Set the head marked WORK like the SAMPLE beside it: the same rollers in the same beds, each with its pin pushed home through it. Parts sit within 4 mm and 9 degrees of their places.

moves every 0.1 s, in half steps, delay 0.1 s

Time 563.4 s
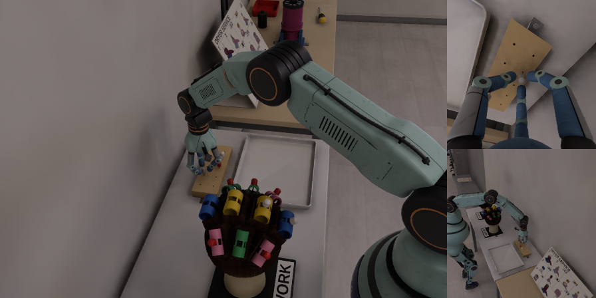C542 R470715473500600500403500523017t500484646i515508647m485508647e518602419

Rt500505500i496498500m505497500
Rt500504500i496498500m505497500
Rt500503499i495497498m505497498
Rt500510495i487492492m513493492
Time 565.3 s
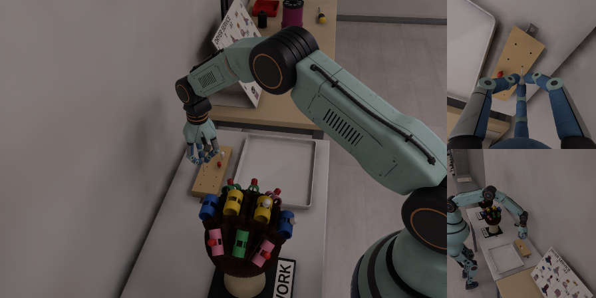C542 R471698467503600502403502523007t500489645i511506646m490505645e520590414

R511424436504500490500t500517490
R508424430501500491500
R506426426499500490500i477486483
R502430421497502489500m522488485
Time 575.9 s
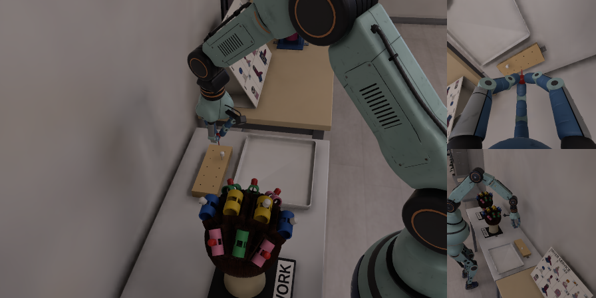C542 R484667455501598520404507472007t500489646i511507646m491505646e537555390

R508438411513486494500
R509444409513486494500
R508448406514488492500
R508452406514488492500
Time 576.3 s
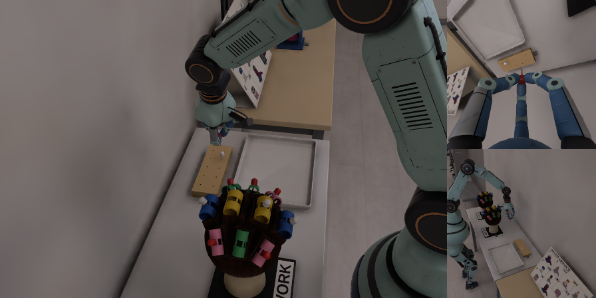C542 R486654436502595531408514463007t500489646i511507646m491505646e546545374

R509456402514486492500
R510462400514488492500
R509466398514488492500
R507472396512488491500
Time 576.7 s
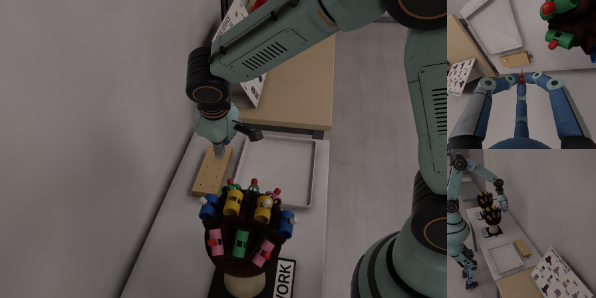C542 R488643411504590544414525456007t500489646i511507646m491505646e557540363

R509478398512488491500
R510482393512488491500
R510488393511490493500
R509494390512490491500
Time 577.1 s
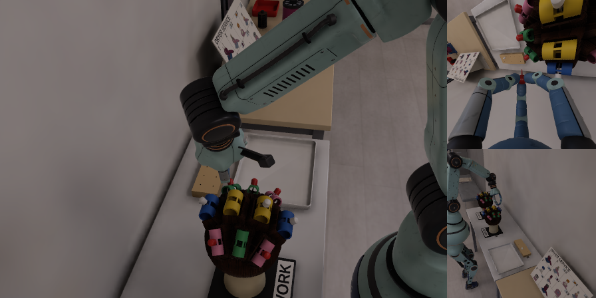C542 R490639389504584553420535451007t500489646i511507646m491505646e561538357

R509502390511490490500
R509510395510492492500
R510518400508492491500
R510526408508494491500
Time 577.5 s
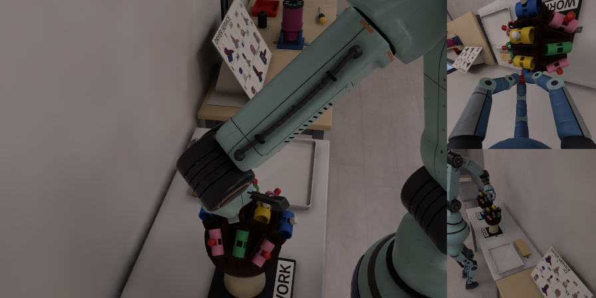C542 R492640366505579561426544449007t500489646i511507646m491505646e557539352

R508534423507494493500
R507538443504496493500
R507540469503498495500
R505538491502498497500
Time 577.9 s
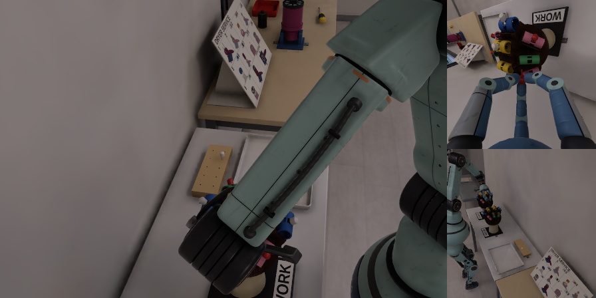C542 R494647353506575566429550449007t500489646i511507646m491505646e548543345

R502526504
R502516508
R501508506
hold
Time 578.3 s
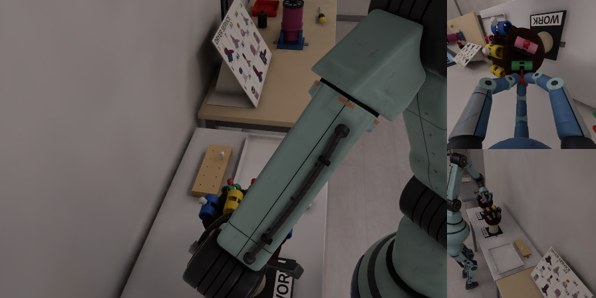C542 R495651354506575566430550449007t500489646i511507646m491505646e546544344

hold
hold
hold
R499506509t500513493i482489488
R498514515499498502500
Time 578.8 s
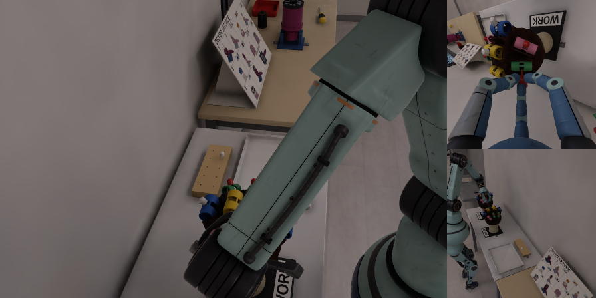C542 R495652355506575566430550449007t500489646i511507646m491505646e546544344

R498520518
R500522519
R501520517
R501516514
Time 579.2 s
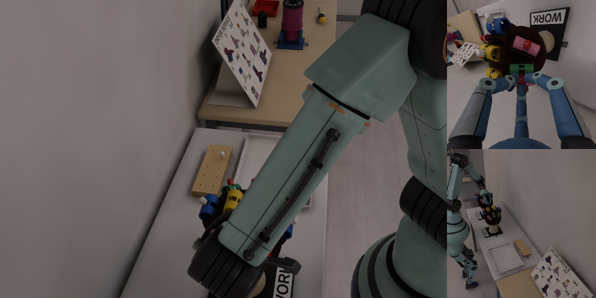C542 R495656359505575565430550448007t500489646i511507646m491505646e544544345

R501516514
R502516515
R502516515
R501516514
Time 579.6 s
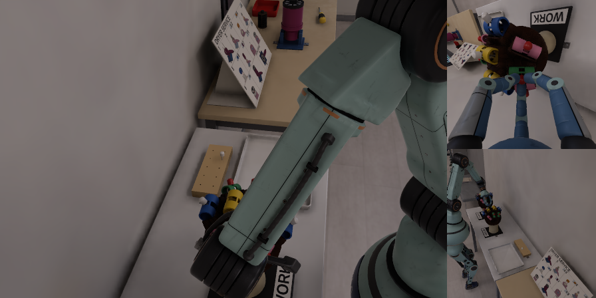C542 R495659361505575565430549448007t500489646i511507645m491505646e543545345

Rt500514492i481489487m520490487
hold
R499502502
R498498499
R499498497t500515492i480489486m521489486
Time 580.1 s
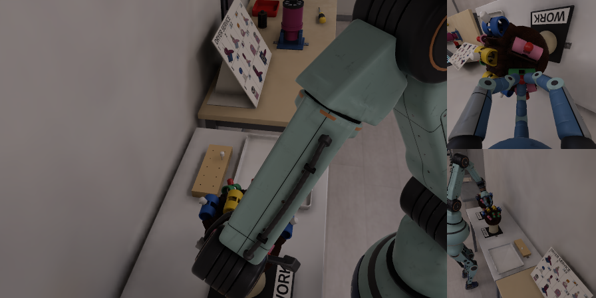C542 R495659362505575566430550448007t500489645i511506645m491505646e543545345

hold
hold
R498496496t500512494i484491490m516492490
Rt500504498i494497497m506497497
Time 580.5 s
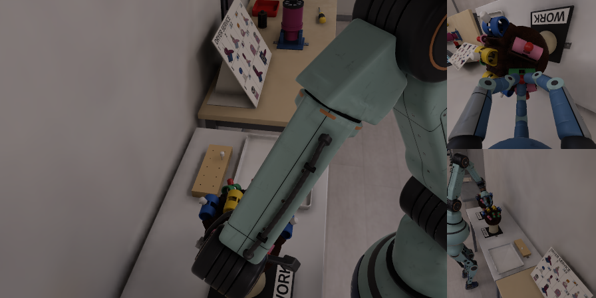C542 R495659362505575565430550448007t500488646i511506645m491505646e543545345

Rt500499500i501501500m499501500
R499496494t500497500i502502500m497502500
Rt500496500i503502500m496502500
Rm497502500
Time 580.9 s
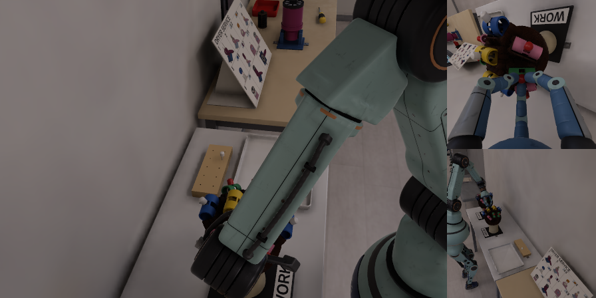C542 R495659361505575565430549448013t500485646i513508646m489506646e543545345

R500492493i501500500m497502500
R499480486t500499500i501500500m497502500
R498470485t500498500
R496462491499502502500i501501500
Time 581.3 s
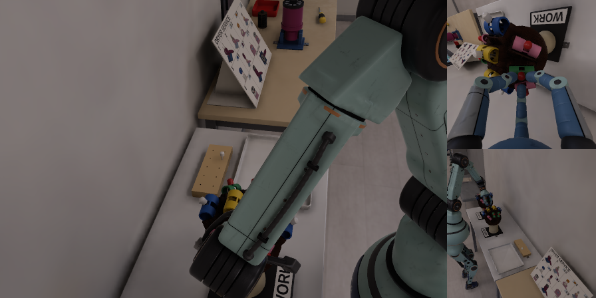C542 R495655359505575565430549448019t500482646i515509646m485509646e545544345

R495458516496502502500
R494458543493504503500
R495462570492506505500
R491466586492506505500
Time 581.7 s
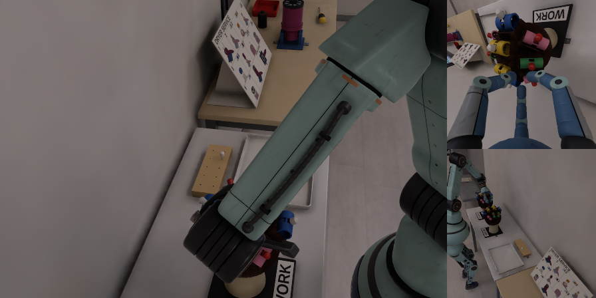C542 R493647364505578562428546448021t500481646i516509646m484509646e553540351

R492472596490506505500
R492480601490506505500
R491490605490506505500
R490496607489506507500
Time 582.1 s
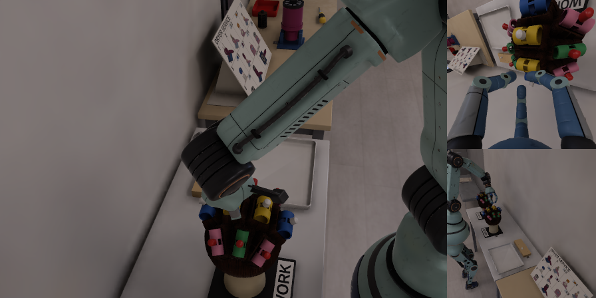C542 R492642386505583555424539448021t500481646i516509646m484509646e560538357

R491502605489508507500
R493506606489508507500
R491514605487508506500
R490520604487508506500
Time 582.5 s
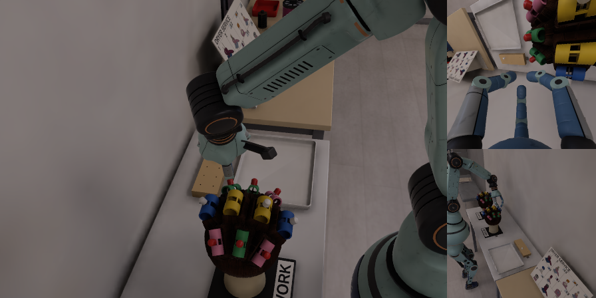C542 R490643412503589545418528450021t500481646i516509646m484509646e558539362

R490524604488508504500
R491528602488508504500
R492536601487510506500
R493540599487510506500
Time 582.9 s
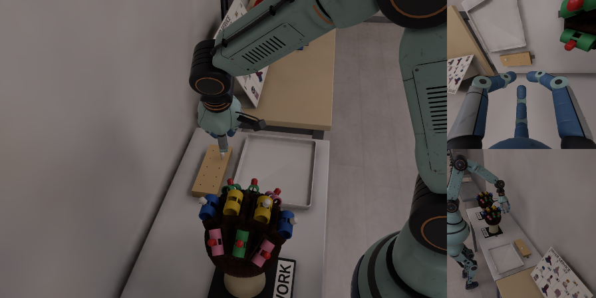C542 R488650434503594534414520453021t500481646i516509646m484509646e549543373

R493544599488508504500
R491548595488508504500
R493554592486510503500
R494556590486510503500
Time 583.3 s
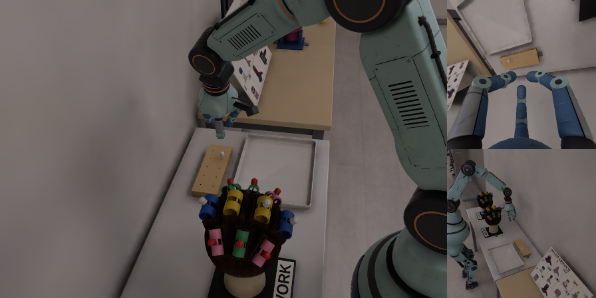C542 R486660455502597524410513457021t500481646i516509646m484509646e539553389

R494560586488510504500
R493566583488510504500
R494570578488508504500
R494576574489508503500
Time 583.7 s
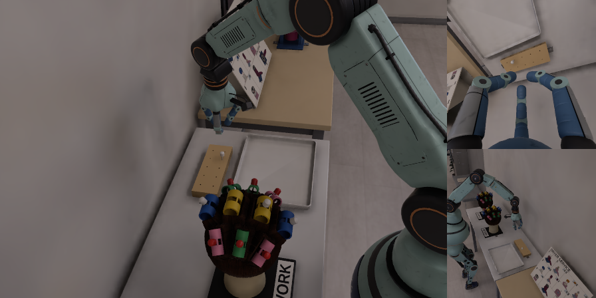C542 R485675473501599513407506463021t500481646i516509646m484509646e533568406

R496582568489508503500
R495586561489508503500
R496588552491508504500
R496588540492506502500
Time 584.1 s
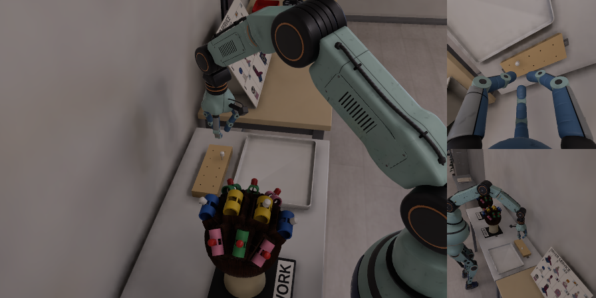C542 R484691485501600505405502468021t500481646i516509646m484509646e529588421

R497582524493506500500
R497574512494504501500
R499558506
R501546503
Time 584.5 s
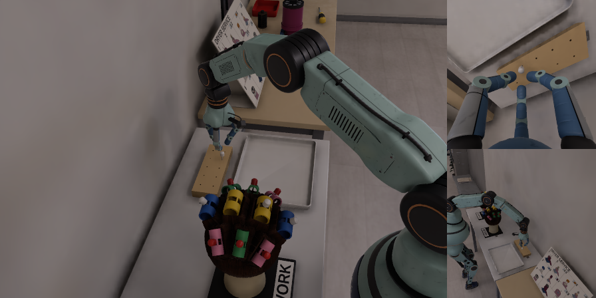C542 R484710490500600499404500471021t500481646i516509646m484509646e527604427

R500532500
R498520499
hold
R500502500
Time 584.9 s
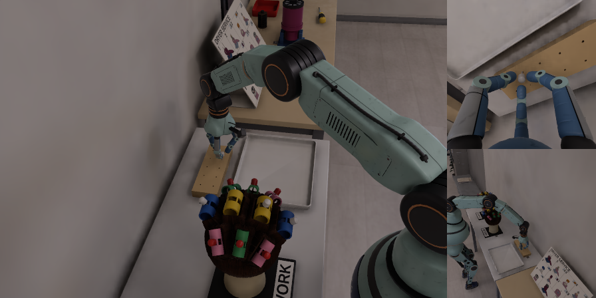C542 R484715490500600500404500471021t500481646i516509646m484509646e526607428

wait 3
Rt500504500i497498500m504498500
R501500498
Rt500504500m504498500
Rt500504500i497498500m504497500
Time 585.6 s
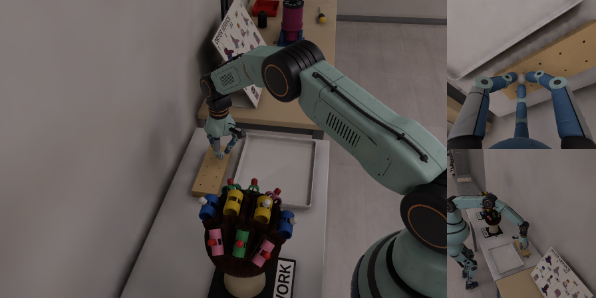C542 R484715489500600500404500471015t500485646i514508646m487508647e526606428

Rt500504500i497498500
Ri496498500
Rt500504498i495497497m507496496
R500502500t500512493i485491490m517490489
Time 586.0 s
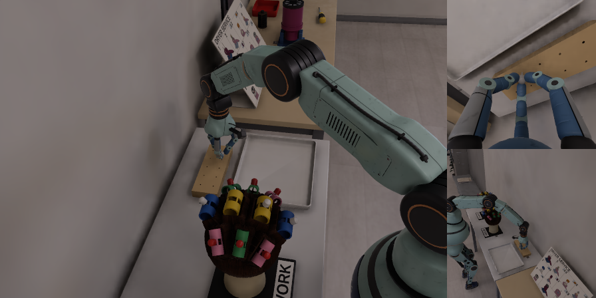C542 R484715489500600500404500471010t500487647i512507647m489506647e526606428

Rt500517490i479488485m522487484
Rt500515492i482490488m520489487
Rt500514492m519489487
hold
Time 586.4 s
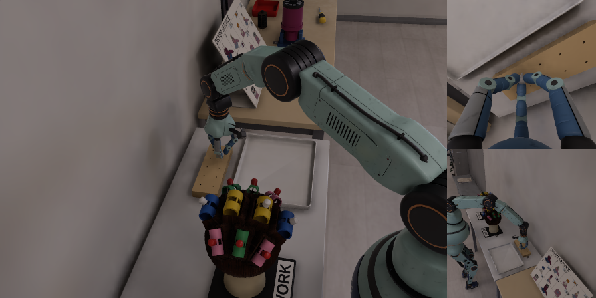C542 R484715489500600500404500471007t500489646i511506645m490506646e526606428

hold
hold
R500494500
R500484500
R500468500
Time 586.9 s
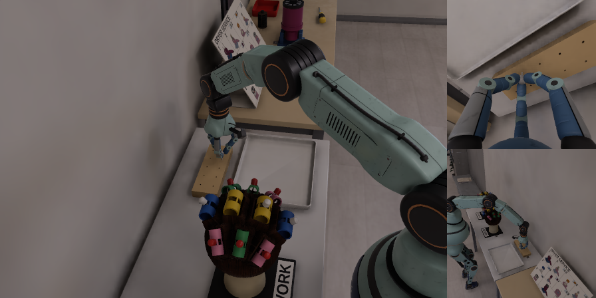C542 R484712490500600500404500471007t500489646i511506645m490506646e527605428

R501452498
R502438489500502500500
R502430473499506497500i482489488
R502428454499508497500
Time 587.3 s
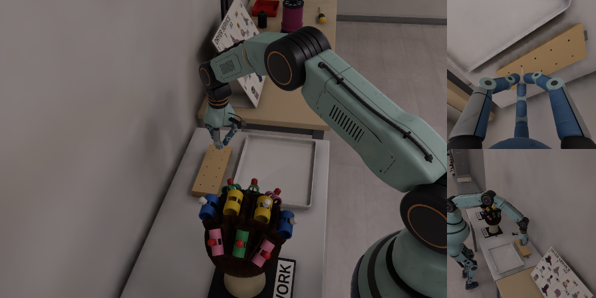C542 R484698486501600500403501474007t500489646i511506645m490506646e528595424

R503426438499510497500
R502428428498510496500
R503432422498510496500
R504436420498512496500
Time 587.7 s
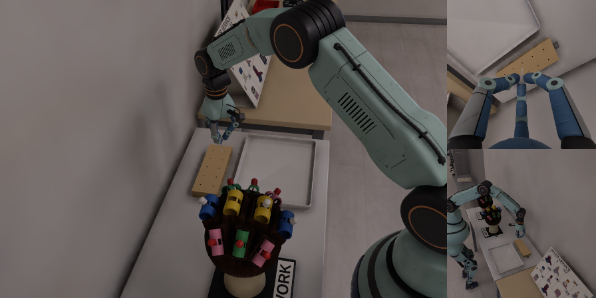C542 R485683470502600500402502482007t500489646i511506645m490506646e530577413

R504436420498514496500
R504438418498512496500
R505440416499512494500
R503442415497514493500
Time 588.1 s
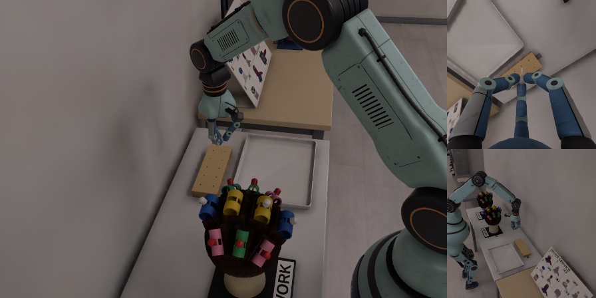C542 R486669452505600499401505492007t500489646i511506645m490506646e534562400

R503444415496514495500
R503444415498512496500
R504444413498512496500
R504444413499514494500
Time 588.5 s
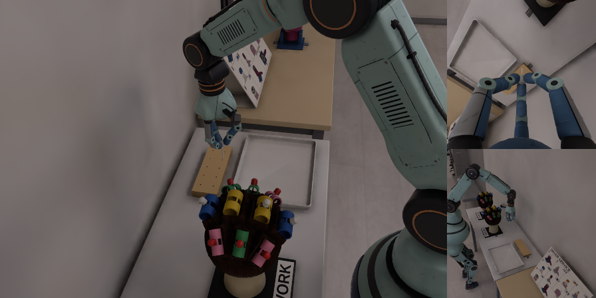C542 R487658435508600498400508500007t500489646i511506645m490506646e539552387

R504446413499514494500
R504448413498512496500
R504448413498512496500
R505450412498512496500
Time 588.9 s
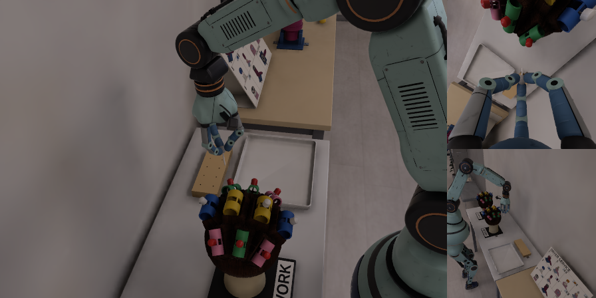C542 R488646416510599497401511510007t500489646i511506645m490506646e547545375

R505452412498512496500
R505456416499510497500
R504462420499510497500
R504470429498508496500
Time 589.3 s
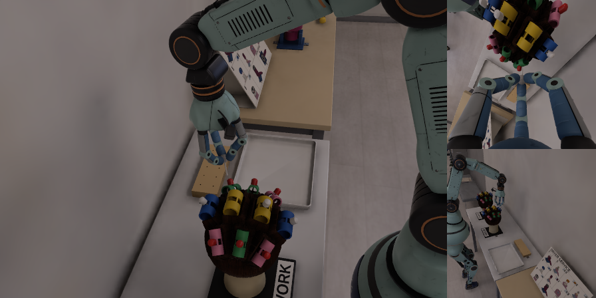C542 R489637397512599497402513518007t500489646i511506645m490506646e555540366

R505480439498506496500
R503494453
R505506465498504499500
R505514480
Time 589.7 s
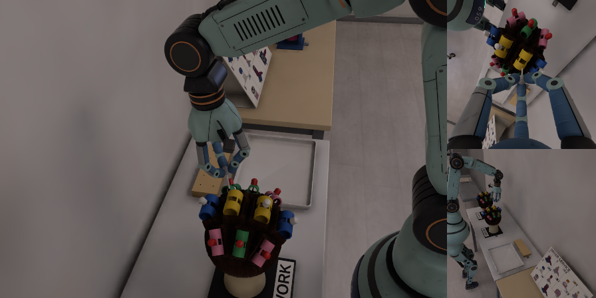C542 R490635386514599496403515522007t500489646i511506645m490506646e558539363

R502516492
R501512498
R500506500
hold
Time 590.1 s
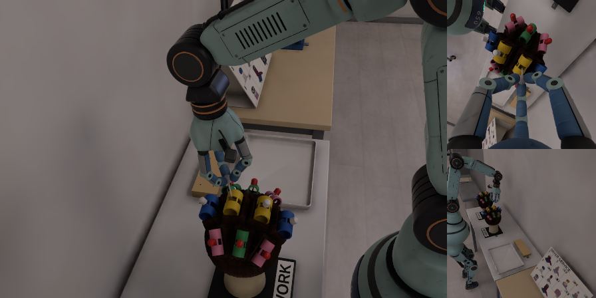C542 R491637385514599495404515522007t500489646i511506645m490506646e558539363

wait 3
R502506501503500499500
R502514501505500496500
R502522501
R502526501
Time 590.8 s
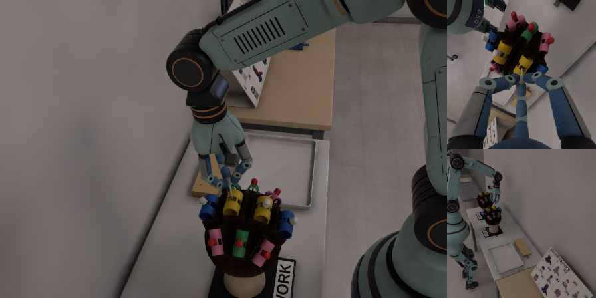C542 R491640385516599497404516522007t500489646i511506645m490506646e556540363

R503526499
R506524499
R503522499
R503522499
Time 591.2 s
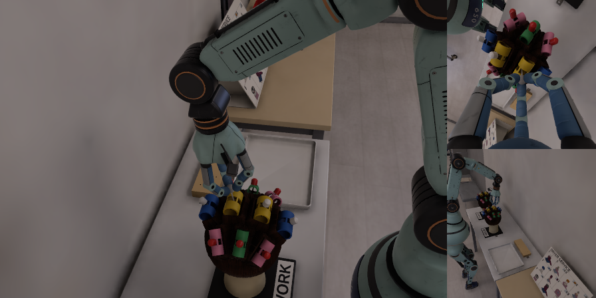C542 R492645385516599497404516522007t500489646i511506645m490506646e555540364

R503524499
R503526499t500516491i481489487m520488486
R503522499
R503518499i480488486m521488485
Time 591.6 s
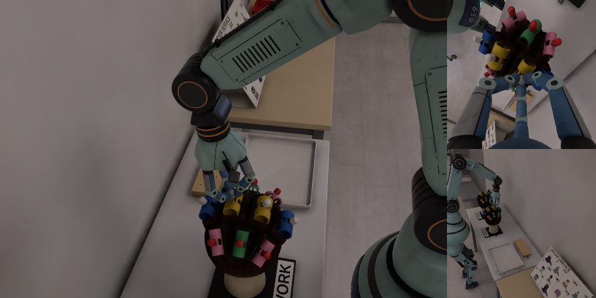C542 R492649385516599497404516522007t500489646i511506645m490505646e553541364

hold
R500508500
R500504500
R500500500
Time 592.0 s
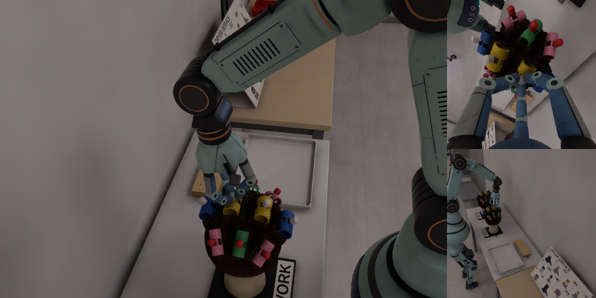C542 R492649385516599497404516522007t500488646i511506645m491505646e553541364

hold
R500500500
hold
hold
R500498500t500509496i489494494m511494494
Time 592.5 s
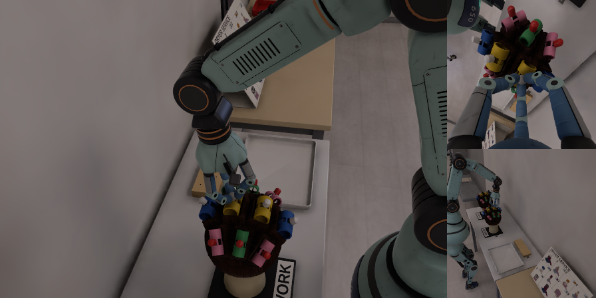C542 R492649385516599497404516522007t500488646i511506645m491505646e553541364

R498496499t500501500i499500500m501500500
Rt500498500i502501500m498501500
Rt500496499i503502499m497502499
Rt500490499i509505499m490506499
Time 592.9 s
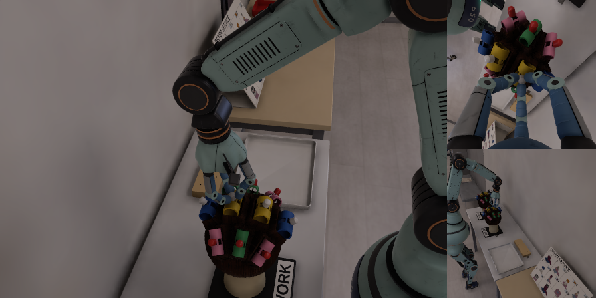C542 R492649385516599497404516522014t500485646i514508645m487507646e553541364

R499498502t500477500i520511501m479512500
R499490502
R497480501
R497466501501500503500
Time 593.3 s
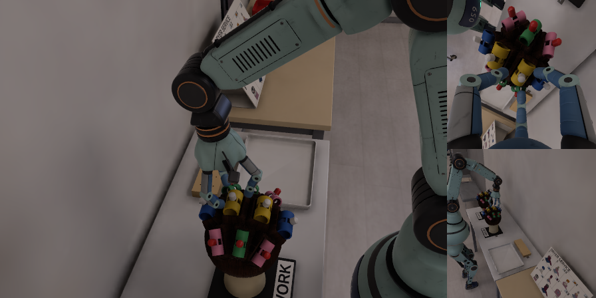C542 R492646385515599497404516522057t500463646i532518647m468518646e554540364

R497454501501500506500
R498446499501500510500
R500444500503500514500i500501500
R502452501502500513500
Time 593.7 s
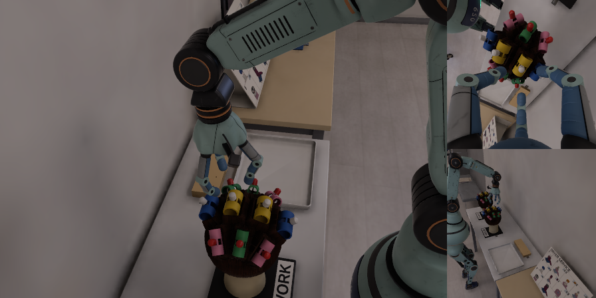C542 R491635385509600499403509522059t500463646i533519647m467519646e563538361

R500462500501500510500
R498476499501500506500
R498484499501500503500
hold
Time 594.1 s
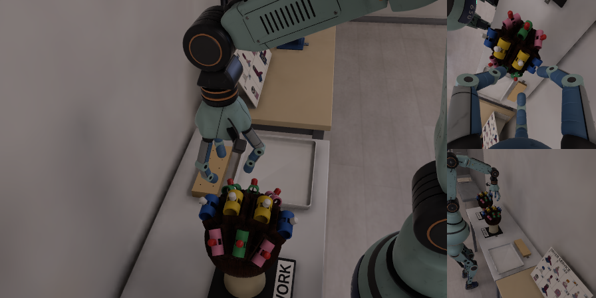C542 R491629385503600500403503522059t500463646i533519647m467519646e568537360

hold
hold
hold
hold
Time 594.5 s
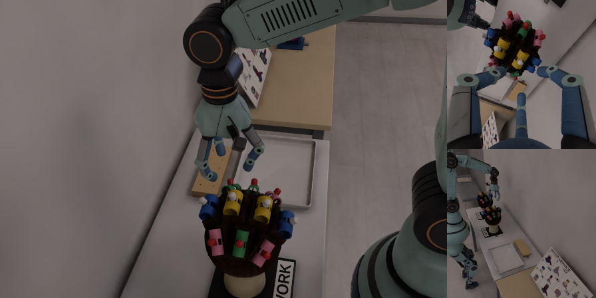C542 R491629385503600499403503522059t500463646i533519647m467519646e568537360

hold
hold
hold
hold
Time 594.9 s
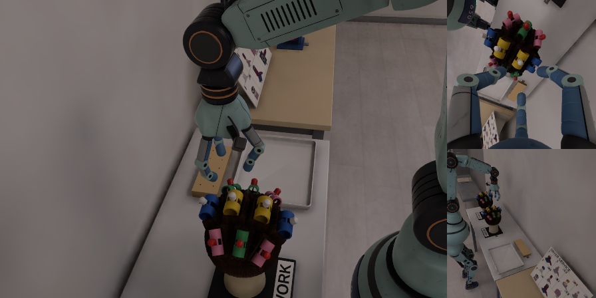C542 R491629385503600499403503522059t500463646i533519647m467519646e568537360

done
